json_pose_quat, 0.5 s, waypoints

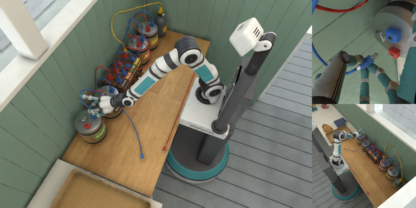R 651 366 292, 84 36 -42, -40 92 -2, 13, tips 0 -14 145, 112 -36 129, 8 13 145, -7 13 145, -99 -31 141. Base. Camera 66 807 1395, 20 -48 -86, -93 -38 0
{"arm": {"position": [0.651, 0.366, 0.292], "rotation": [0.531, -0.176, 0.823, 0.103], "gripper": 0.013, "thumb": [0.000, -0.014, 0.145], "index": [0.112, -0.036, 0.129], "middle": [0.008, 0.013, 0.145], "ring": [-0.007, 0.013, 0.145], "little": [-0.099, -0.031, 0.141]}, "base": [0.000, 0.000, 0.000]}

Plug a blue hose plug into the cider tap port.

{"arm": {"position": [0.656, 0.370, 0.253], "rotation": [0.642, -0.089, 0.760, 0.052], "gripper": 0.019, "thumb": [0.000, 0.020, 0.117], "index": [0.112, -0.037, 0.130], "middle": [-0.009, -0.014, 0.122], "ring": [0.009, -0.013, 0.123]}}
